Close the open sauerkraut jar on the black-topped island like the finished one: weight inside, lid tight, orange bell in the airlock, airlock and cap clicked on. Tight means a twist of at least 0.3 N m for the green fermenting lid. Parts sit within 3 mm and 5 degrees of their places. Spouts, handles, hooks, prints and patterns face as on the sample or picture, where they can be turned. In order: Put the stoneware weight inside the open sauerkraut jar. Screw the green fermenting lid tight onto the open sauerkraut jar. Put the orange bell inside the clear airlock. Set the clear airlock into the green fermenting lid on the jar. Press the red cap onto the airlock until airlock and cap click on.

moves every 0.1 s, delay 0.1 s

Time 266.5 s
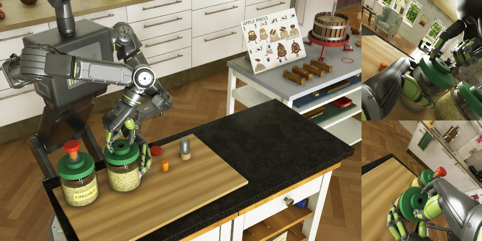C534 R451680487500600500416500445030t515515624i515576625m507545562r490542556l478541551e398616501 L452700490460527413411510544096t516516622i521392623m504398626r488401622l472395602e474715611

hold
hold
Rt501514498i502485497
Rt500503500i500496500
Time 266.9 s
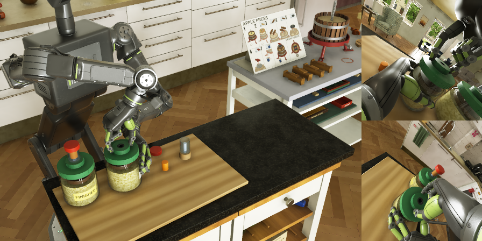C534 R451680487499600500414500448030t515516624i515576625m507545562r490542556l478541551e399617501 L452700490460528413411510544096t516515622i521392623m504397626r488401622l472395602e474715611

Rt500498500i500501500
Rt500496500i500503500
Rt500493500i500506500m500500501r500500501l500500501
Rt500492500i501509500m500499506r500499502l500500503
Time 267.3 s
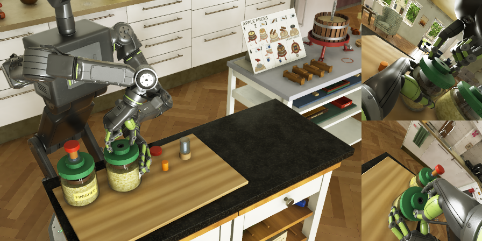C534 R451680487499600500414500448035t515513624i515580626m507545562r490542556l478541551e400617501 L452700490460527413411510544096t516515622i521392623m504398626r488401622l472395602e473715611

Rm500499508r500498506l500499503
R499499501i500503500m500499507r500499504l501498505 Lt497484503i500515504r500504501
R499499501500493500500t500499500m500500506l500499503
R499499501500473500500r500500502l500500503
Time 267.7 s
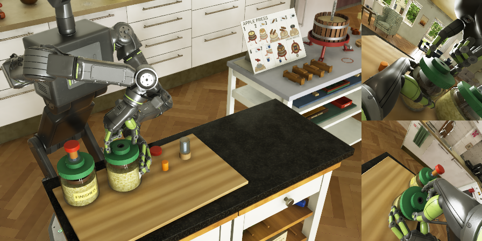C534 R452680487499600501415500447045t515506624i515588626m507543571r490541561l478540556e400617501 L452700490460527413411510544096t516515622i521393624m504397626r488400622l472395602e473715611

R499499501500454499500l500500502e475486492
R499499501500446499500r500500502
R499498501500444500500r500500502l501500501
R500498501500444500500r500500502l501500501
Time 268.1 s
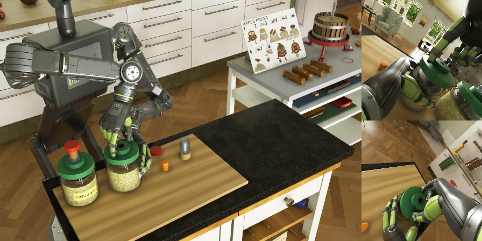C534 R452680487500600500467500406045t515506624i515588626m507543574r490541564l478540558e390613498 L452700490460528413411510544096t516515622i521393624m504397626r488400622l472395602e474716611

R500499501500445500500r500500502
R499500501501445499500l500499501e451510481
R499499501501446499500
R499499501500448500500
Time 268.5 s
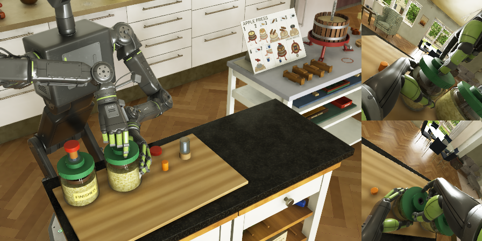C534 R452680487499600501547501412045t515506624i515588626m507543574r490541566l479539559e370614490 L452700490460528413411510544096t516515622i521393624m504397626r488400622l472395602e474715611

R499499501500451500500
R500499501501455499500
R500499501501459499500
R500499501500464500500e492516495
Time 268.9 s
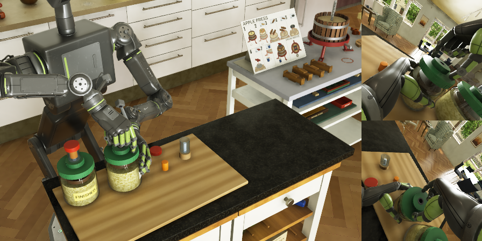C534 R451680487499600500596501471045t515506624i515588626m507543574r490541566l479539560e353626484 L452700490460528413411510544096t516515622i521393624m504397626r488400622l472395602e474715611

R500499501500478500500
hold
hold
Rt500505500i500497500
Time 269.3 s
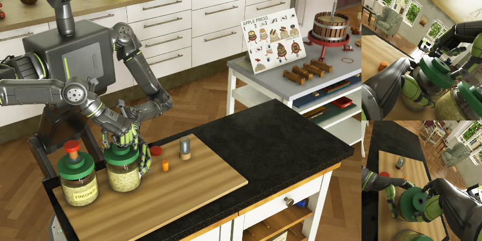C534 R451680487499600500600501490045t515506624i515587626m507543574r490541566l479539560e352628483 L452700490460528413411510544096t516515622i521393624m504397626r488400622l472395602e474716611

R500499502
Rt500505500i500497500
Rt500504500i500496500
Rt500504500i500496500
Ri500496500
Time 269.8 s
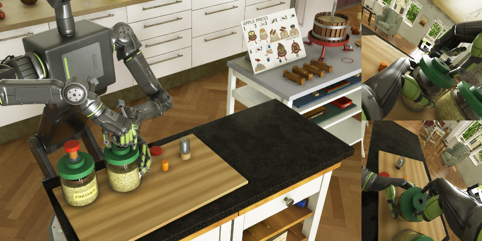C534 R452680487499600500600501490036t515512624i515583626m507543574r490541566l479539560e352628483 L452700490460528413411510544096t516515622i521393624m504397626r488400622l472395602e474716611

Rt500504500i500496500
Rt500499500i500495500
Rt500498500i500495500
Ri500498500
Rt501514499i502487498m500500499r500500499l500500499
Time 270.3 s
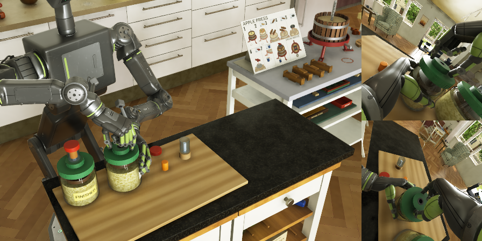C534 R452680487499600500600501490033t515512624i515577626m507543574r490541566l479539560e352628483 L452700490460528413411510544096t516515622i521393624m504397626r488400622l472395602e474716611

Rt502528495i503475493m500500497r500500497l501500497
Rt502535491i504466489
Rm500500497r500500497l501501497
R500498502500504500500t502535491i505466489m500500497r500500497l501500497
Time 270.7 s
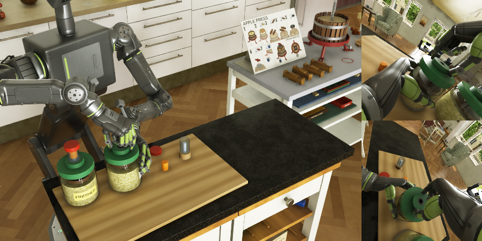C534 R452680487499600500600501490029t515516624i514575625m507543571r490541563l479539556e352628483 L452700490460528413411510544096t516515622i521393624m504397626r488400622l472395602e474716611

R499499501500519500500m500500497l500500498
R499499501499533500500t503535490m500500497r499500497l500500498
R499499501499542500500
R500499501500547500500m500500497r500501497l500501498e526487505
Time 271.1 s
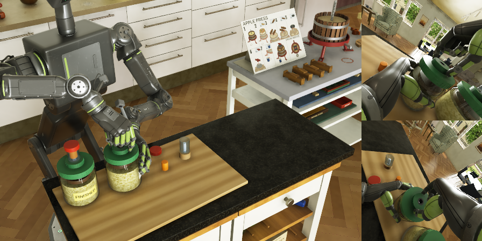C534 R451680487499600500587501450029t515516624i514575625m507544567r490540559l479539554e355622485 L452700490460528413411510544096t516515622i521393624m504397626r488400622l472395602e474716611

R500499501500551500500
R500499501499554500500
R500499502499555500500m500501498r500501498l500501499
R499499502500555500500e550487520
